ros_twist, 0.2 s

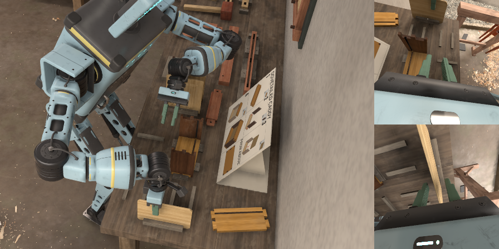R 493 -375 101, 1 1 -100, 34 -94 0, 40. L 355 -84 174, 22 -72 -66, -96 -28 -2, 26. Base. Camera 922 -1119 1391, -30 63 -72, 87 49 7

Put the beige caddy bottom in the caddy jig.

right_twist: {linear: {x: -0.002, y: 0.002, z: -0.018}, angular: {x: 0.00, y: 0.00, z: 0.00}}
right_gripper: {position: 0.040}
left_twist: {linear: {x: -0.104, y: 0.051, z: 0.003}, angular: {x: -0.01, y: -0.01, z: -0.02}}
left_gripper: {position: 0.026}
cmd_vel: {linear: {x: 0.000, y: 0.000}, angular: {z: 0.00}}
